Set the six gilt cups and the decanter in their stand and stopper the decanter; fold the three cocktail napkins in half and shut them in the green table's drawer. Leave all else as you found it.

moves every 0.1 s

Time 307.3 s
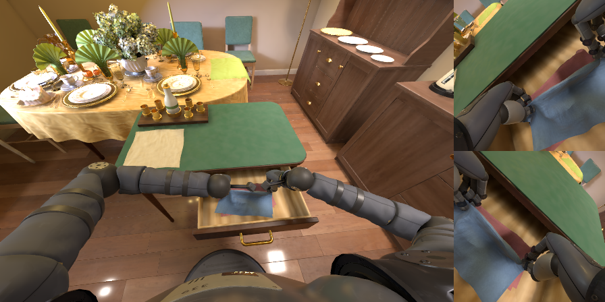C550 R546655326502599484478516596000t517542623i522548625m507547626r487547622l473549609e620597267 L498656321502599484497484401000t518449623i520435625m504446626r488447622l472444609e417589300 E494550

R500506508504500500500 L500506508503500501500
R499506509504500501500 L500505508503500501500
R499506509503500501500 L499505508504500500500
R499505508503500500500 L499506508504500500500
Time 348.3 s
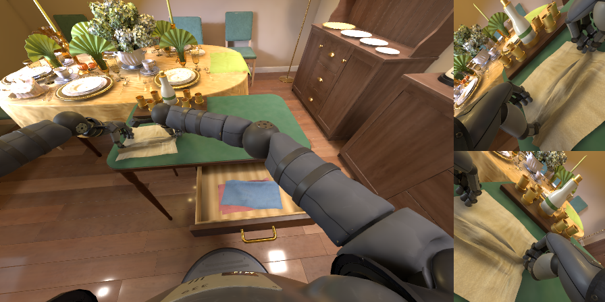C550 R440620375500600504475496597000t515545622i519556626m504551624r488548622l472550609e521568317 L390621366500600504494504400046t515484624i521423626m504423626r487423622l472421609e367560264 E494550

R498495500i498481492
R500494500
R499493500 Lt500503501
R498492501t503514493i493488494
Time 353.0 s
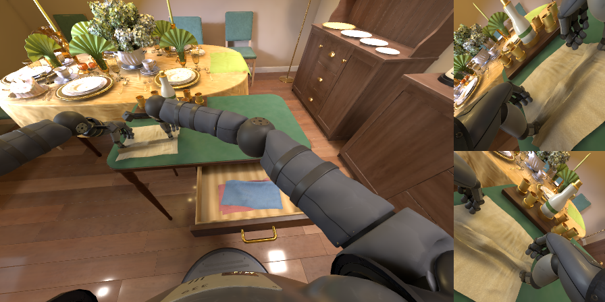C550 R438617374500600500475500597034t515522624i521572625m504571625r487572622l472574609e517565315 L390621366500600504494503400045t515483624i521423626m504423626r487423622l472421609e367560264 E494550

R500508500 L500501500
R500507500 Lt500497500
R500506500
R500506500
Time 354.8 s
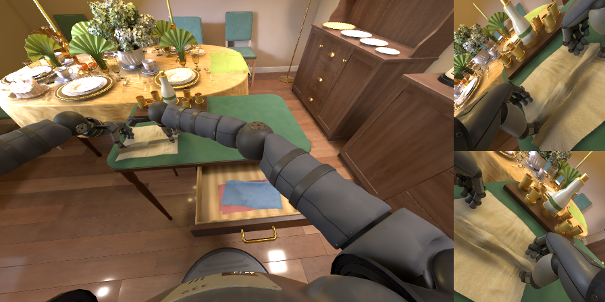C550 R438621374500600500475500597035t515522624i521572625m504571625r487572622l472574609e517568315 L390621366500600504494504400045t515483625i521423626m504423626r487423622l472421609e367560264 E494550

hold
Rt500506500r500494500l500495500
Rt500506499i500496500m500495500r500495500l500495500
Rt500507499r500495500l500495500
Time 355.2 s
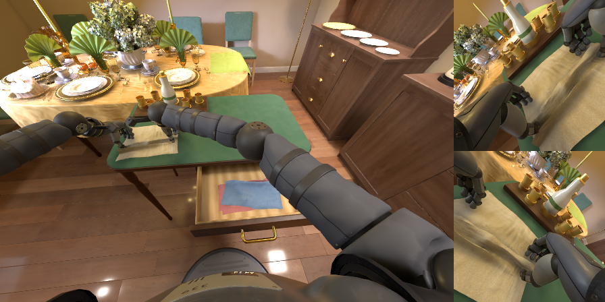C550 R438621374500600500475500597026t515525625i521567625m504566625r487565622l472568609e517568315 L390621366500600504494504400045t515483625i521423626m504423626r487423622l472421609e367560264 E494550

Ri500496500m500495500r500495500l500495500
Rt500505500i500496500m500495500r500495500l501494500
Rt500504500i500496500m500495500r500495500l501494500
Rt500505500i500496500m500495500r500495500l500494500
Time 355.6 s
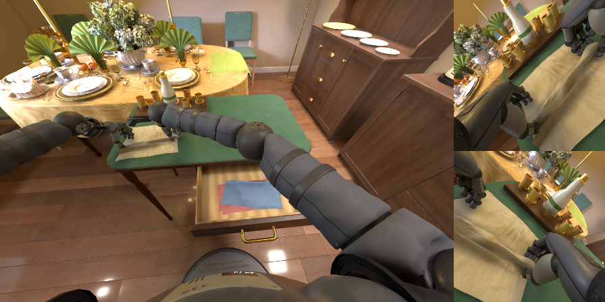C550 R438621374500600500475500597017t515529625i521562625m504559625r487558622l473560609e517568315 L390621366500600504494504400045t515483625i521423626m504423626r487423622l472421609e367560264 E494550

Rt500506500i500496500m500495500r500495500l500495500 Lt500500499
Rt500507499i500496500m500495500r500495500l500495500
Rt500506499i500496500m500495500r500495500l500494500
Rt501502499i500496500m500495500r500495500l500494500
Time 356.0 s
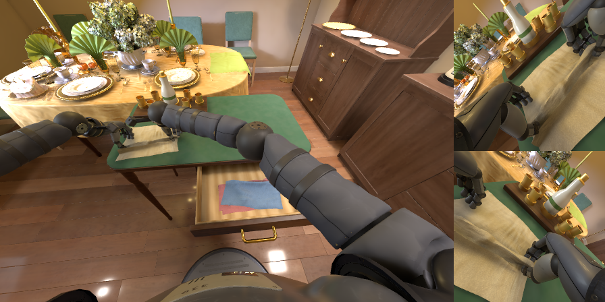C550 R438621374500600500475500597008t514533625i521557625m504553625r487552622l472554609e517568315 L390621366500600504494504400045t515483624i521423626m504423626r487423622l472421609e367560264 E494550

Ri500496500m500495500r500495500l500495500
Ri500495500m500495500r500496500 Lt500500501
Rt500501500i500495500m500496500
Ri500495500
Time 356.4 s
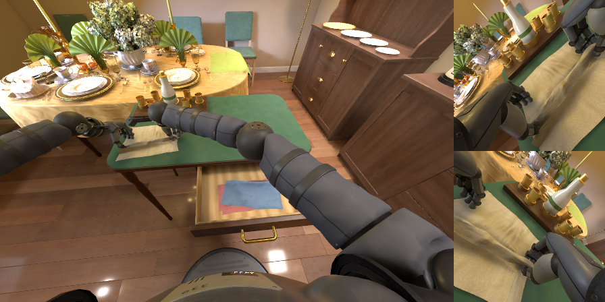C550 R438621374500600500475500597004t515532625i521552626m504549626r487547622l472549610e517567315 L390621366500600504494504400045t515483624i521423626m504423626r487423622l472421609e367560264 E494550

Ri500495499
Rt500506499i500498499m500497499
Rt501511497i499497498m500496498
Rt501515496i499496498
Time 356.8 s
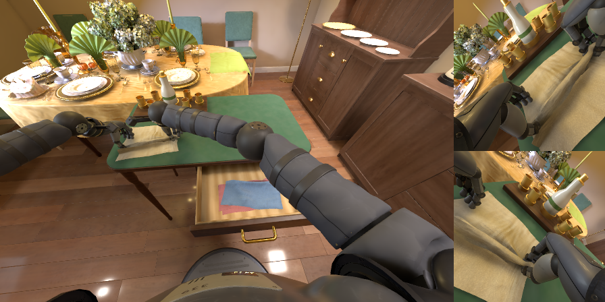C550 R438621374500600500475500597001t515532625i521548625m504548626r487547622l472549609e517567315 L390621366500600504494504400045t515483624i521423626m504423626r487423622l472421609e367560264 E494550

hold
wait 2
R500499499t502520494i500493497m501494497 L499499500
R499496499t503525491i499491496m501492496 L499497500
R499493500t503526491i499490496 L500495500
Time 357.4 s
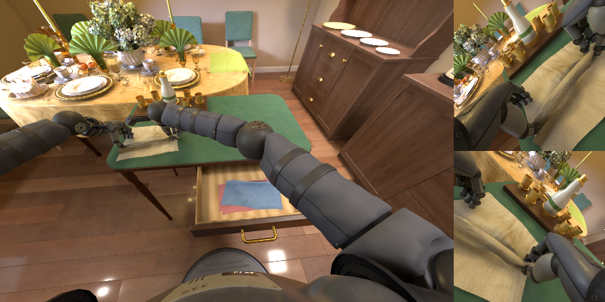C550 R438620374501600500475500597000t515533625i520547625m504548626r487547622l472549609e517567315 L390620366500600503494503400045t515483625i521423626m504423626r487423622l472421609e367559264 E494550

R500492500 L500494499
R500492500 L500495499
R500492499i498489495 L500495499
R499492499 L500495500
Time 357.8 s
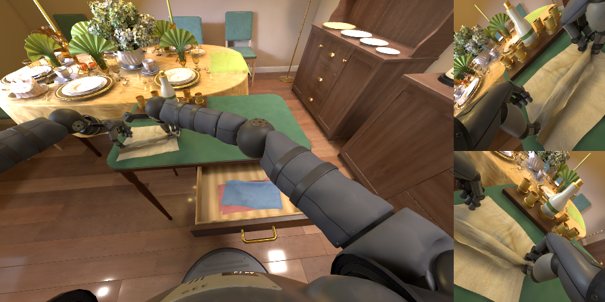C550 R437617374500600500475500597000t515534625i520549625m504549627r487547622l472549609e517566315 L390618365500600504494504400045t515483625i521423626m504423626r487423622l472421609e367559263 E494550

R499490499 L499495499
R499488498t503525491 L499496499
R498487498 L499495499
R498487498 L499495499
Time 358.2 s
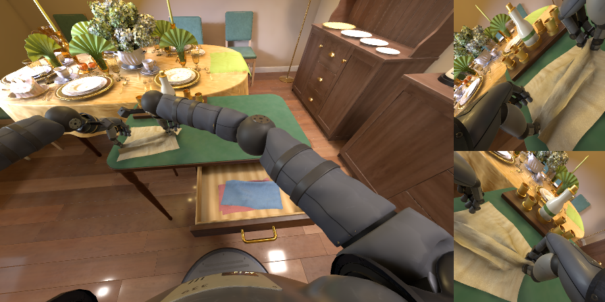C550 R437611373500600500475500597000t514535625i519550625m504549627r487547622l472549609e517563315 L389616365500600504494504400045t515483625i521423626m504423626r487423622l472421609e367558263 E494550

R498487498i501486494 L499494499
R499487498 L499494499499500500500
R499487498e501489501 L498493499
R499487498i496488495e500488501 L498494499499500500500
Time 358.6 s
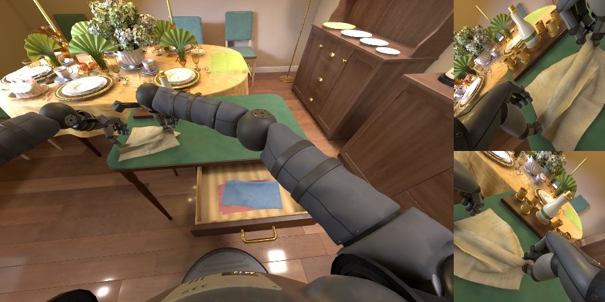C550 R436605373500600500475500597000t515536625i524548625m504549627r487547622l472549609e517560316 L389613365500600503494503400045t515483625i521423626m504423626r487423622l472421609e366557262 E494550

R498486498e499489500 L498494499
R498487497i497488495e500488500 L498494499499500500500
R498487498i500486494e501489499 L498493499
R498487498e498491499 L498493499
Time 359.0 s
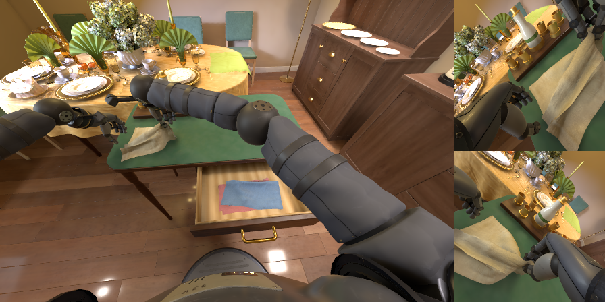C550 R435600372500600500475500597000t514537625i523548625m504549627r487547622l472549609e516555316 L388611364500600502494502400045t515483625i521423626m504423626r487423622l472421609e366557262 E494550

R498487498 L498494499499500500500
R499488498 L498494499
R499490499 L499495499
R500494499 L499497499
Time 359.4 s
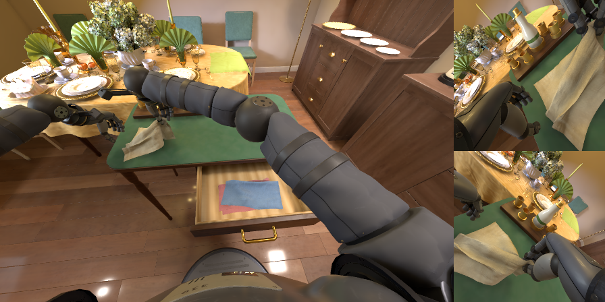C550 R434595371500600500475500597000t514537625i523548625m504549627r487547622l472549609e515552315 L387608364500600501494501400045t515483625i521423626m504423626r487423622l472421609e366556262 E494550

hold
hold
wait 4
L505501500499501500500t500497500i500503500m500503500r500503500l500503500
L510501501t500495500i500505500m500505500r500506500l500506500
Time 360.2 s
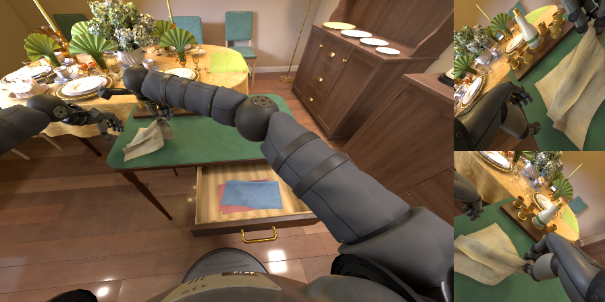C550 R434595371500600500475500597000t514537625i523548625m504549627r487547622l472549609e516551315 L387608364500600500493500400044t515483625i521424626m504423626r487424622l472422609e366556262 E494550

L514502502500501500500t500495500i500506500m500505500
L516503503t500495500i500505500m500505500r500504500l500504500
R500500500 L517503503500502500500t500496499i500502499m500501499
L516504502t501489498i500506499m500503499
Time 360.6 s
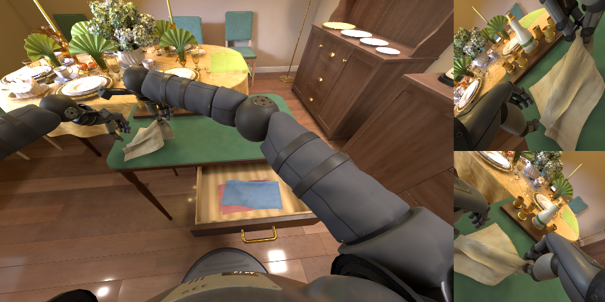C550 R434595371500600500475500597000t514537625i523548625m504549627r487547622l472549609e515551315 L394609365500600500491500400032t515476624i521430625m504429625r487429622l472428609e367556264 E494550

L513506502500501500500t500498500i500502500m500501500
L509509501t500494499i500504500m500503500
L505511500t499505501i500498501m500500501
L501512500e501501502
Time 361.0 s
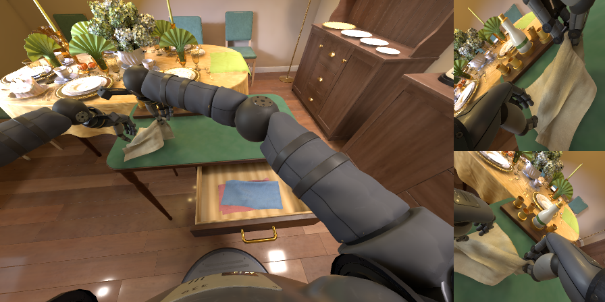C550 R434595371500600500475500597000t514537625i523548625m504549627r487547622l472549609e515552315 L398613365500600500490500400024t515471624i521434625m504431625r487430622l472428609e368558266 E494550

L500512500i500497500m500499500e501500502
L500510500
L500509500
L500506500
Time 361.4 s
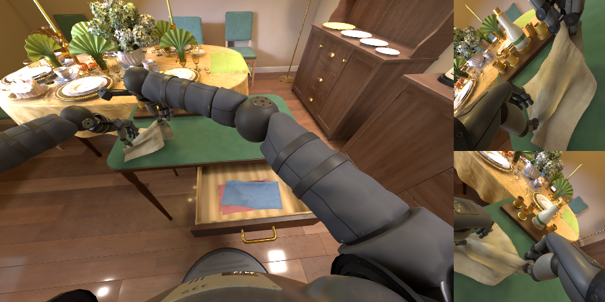C550 R434595371500600500475500597000t514537625i523548625m504549627r487547622l472549609e515552315 L398619365500600500491500400030t515476624i521431625m504430625r487430622l472428609e369559267 E494550

L501506500
L501506500
L500506500
L500505500
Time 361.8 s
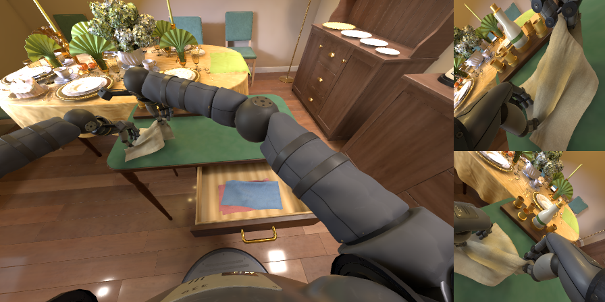C550 R434595371500600500475500597000t514537625i523548625m504549627r487547622l472549609e515552315 L398621365500600500490500400030t515476624i521431625m504430625r487430622l472428609e369560267 E494550

L500503500
hold
hold
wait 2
L500502498t500494500i500504500m500504500r500506500l500505500
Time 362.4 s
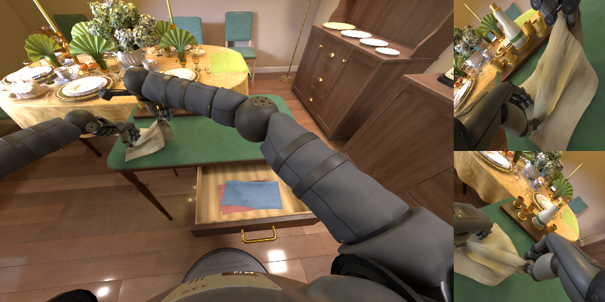C550 R434595371500600500475500597000t514537625i523548625m504549627r487547622l472549609e515552316 L398622366500600500490500400030t515476624i521431625m504431625r487430622l472428609e369560267 E494550

L501502497
L501503497i500505500m500505500r500506500l500505500
L501503497t501494500i500505500m500505500r500506500l500505500
L500503497i500505500m500505500r500506500l500505500
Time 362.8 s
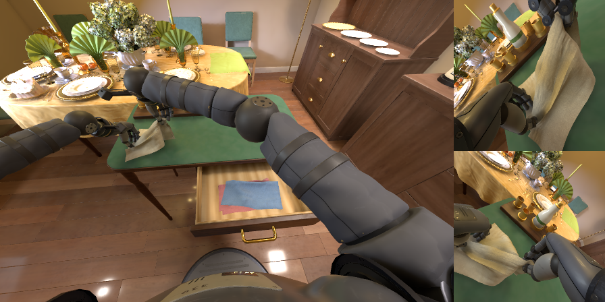C550 R434595371500600500475500597000t514537625i523548625m504549627r487547622l472549609e515552316 L398622364500600500490500400020t513471625i521435626m504437625r487438622l472435609e368560266 E494550

L500503497t502495500i500506500m500505500r500506500l501505500
L501503497t502493499i500506499m500505500r500506500l501505500
L501504497i500505499m500505500r500506500l500505500
L500504496t500495500i500502499m500505500r500506499l500505500
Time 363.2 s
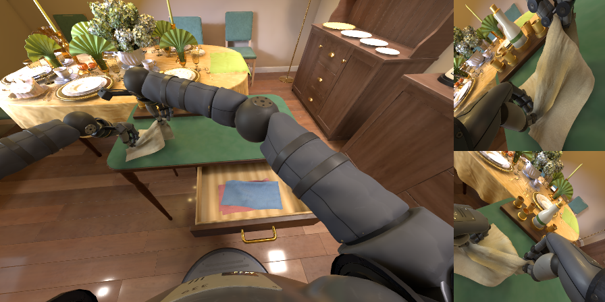C550 R434595371500600500475500597000t514537625i523548625m504549627r487547622l472549609e515552315 L399622364500600501491501400009t515464624i521438626m504443625r487446622l472441609e368560265 E494550

L500504496t500496500m500505500r500506499l500505500
Lt500496500m500505500r500506500l500505500
L500504497499501500500t500495500i500502500m500505500l500505500
Lt500495500m500506500l500505500
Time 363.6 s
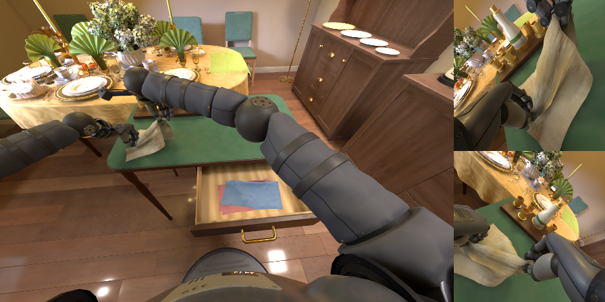C550 R434595371500600500475500597000t514537625i523548625m504549627r487547622l472549609e515552316 L399621363500600501490501401004t515461625i521438626m504447626r487452622l472448609e368560265 E494550

L500504498t500494500m500501499l500504500
Lt500493500
hold
Lt500496498i500504499m500505499r500497500l501498500
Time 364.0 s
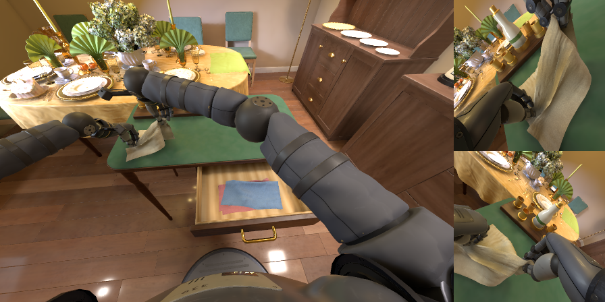C550 R434595371500600500475500597000t514537625i523548625m504549627r487547622l472549609e515552316 L399621363500600501490501401001t515457626i521437626m504445626r487453622l472451609e368560265 E494550

Lt501490496i500509498m501508498r500499500l500499500
Lt501488495i500510497m501509497
Lm501508498r500501500l500501500
hold
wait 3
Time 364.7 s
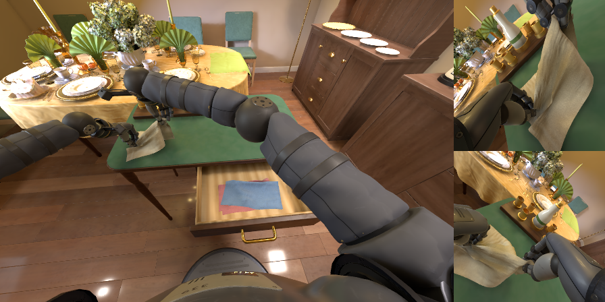C550 R434595371500600500475500597000t514537625i523548625m504549627r487547622l472549609e515552315 L399621363500600501490501401000t516456625i521442625m504448627r487452622l472451609e368560265 E494550

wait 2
L500503498t500487496i499506499m500507497
L499501498t500485495i499508498m500508497
L499499499t500484494
L498497499
L498495499
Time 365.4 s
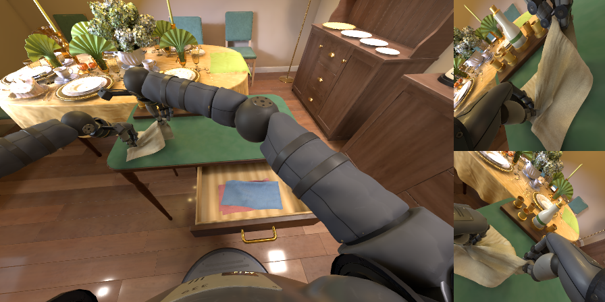C550 R434595371500600500475500597000t514537625i523548625m504549627r487547622l472549609e515552315 L398621363500600500490500401000t517455625i521442626m503449627r487452622l472451609e368560264 E494550

L498493500
L498493500
L497493500
L497493500
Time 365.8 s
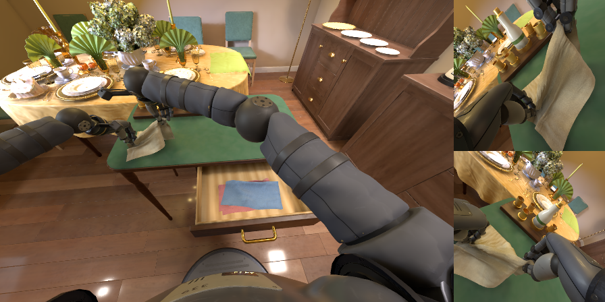C550 R434595371500600500475500597000t514537625i523548625m504549627r487547622l472549609e515552315 L397618363500600500490500401000t517455625i521442626m503449627r487452622l472451609e367559264 E494550

L496493500
L496493500
L497494500
L498496500
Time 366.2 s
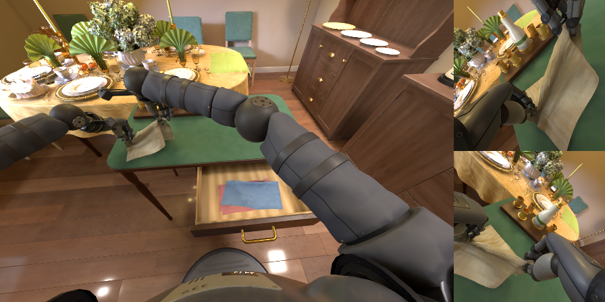C550 R434595371500600500475500597000t514537625i523548625m504549627r487547622l472549609e515552315 L396615363500600500490500401000t517455625i521442626m503449627r487452622l472451609e367558263 E494550

hold
hold
hold
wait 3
R501499499 L499495498
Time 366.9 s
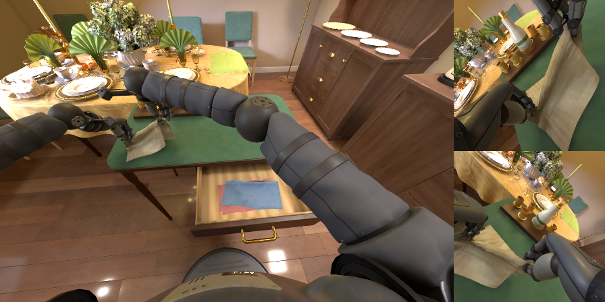C550 R434595371500600500475500597000t514537625i523548625m504549627r487547622l472549609e515552315 L395615363500600500490500401000t517455625i521442626m503449627r487452622l472451609e367558263 E494550

R503498497 L498490497
R505496496 L498486497500499500500
R506495495 L499484497
R508495494 L501482497
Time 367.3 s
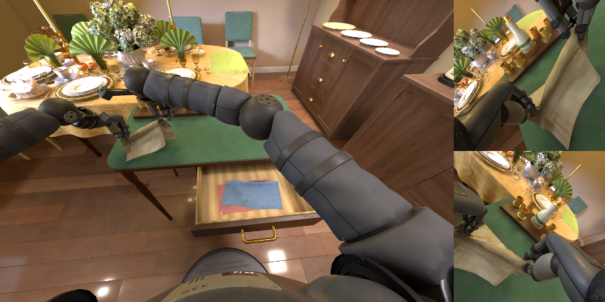C550 R436594369500600500475500597000t514537625i523548625m504549627r487547622l472549609e518551317 L394609362500600500491500400000t517455625i521442626m503449627r487452622l472451609e366557262 E494550

R510495494e516493506 L502481496500499500500
R511495494e516489506 L504480496e498492498
R512495494e514492506 L506479496e498492499
R513495495e517495505 L508479497e499493501
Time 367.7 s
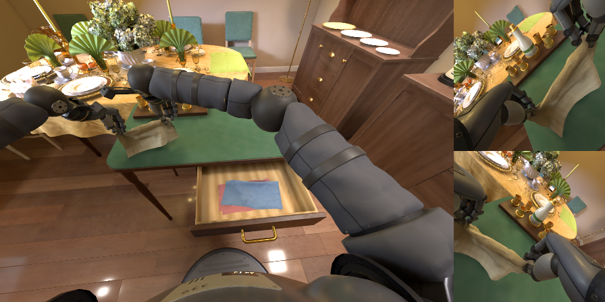C550 R441592367500600500475500597000t514537625i523548625m504549627r487547622l472549609e525548320 L396600360500600500492500400000t517455625i521442626m503449627r487452622l472451609e366553260 E494550

R514495495 L510480497500499500500
R515496495 L511480497
R515495495 L512480497
R515495495 L512481498
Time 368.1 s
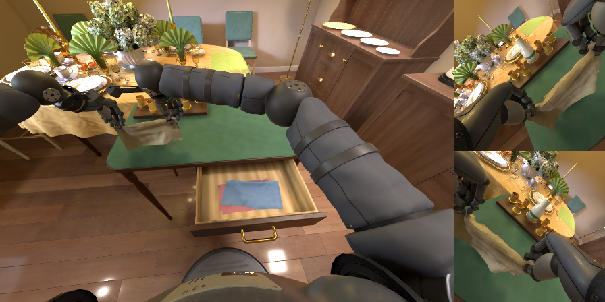C550 R447589364500600500475500597000t514537625i523548625m504549627r487547622l472549609e533546322 L401591359500600501492500400000t517455625i521442626m503449627r487452622l472451609e366551261 E494550

R514496495 L512483498500499500500
R512497496 L511486498
R510497497 L509489498
R506498499 L505494499
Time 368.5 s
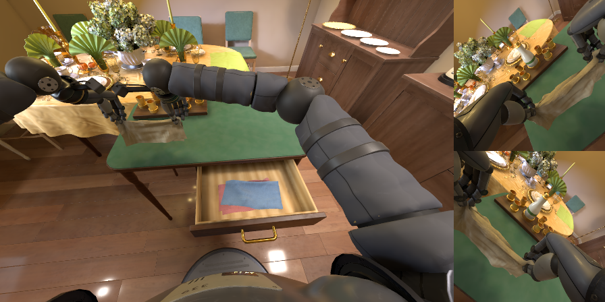C550 R452588363500600500475500597000t514537625i523548625m504549627r487547622l472549609e538546323 L405584358500600501493501400000t517455625i521442626m503449627r487452622l472451609e367549263 E494550

hold
hold
hold
L500500500
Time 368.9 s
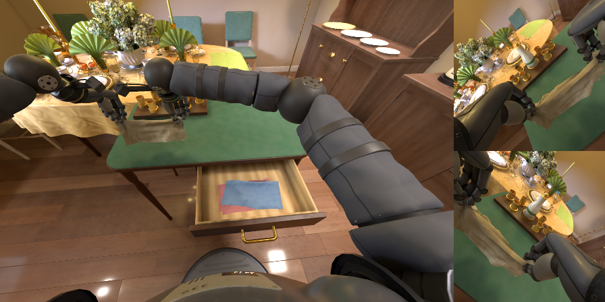C550 R453588363500600500475500597000t514537625i523548625m504549627r487547622l472549609e539546324 L406584358500600501493501400000t517455625i521442626m503449627r487452622l472451609e367549263 E494550

hold
hold
hold
hold
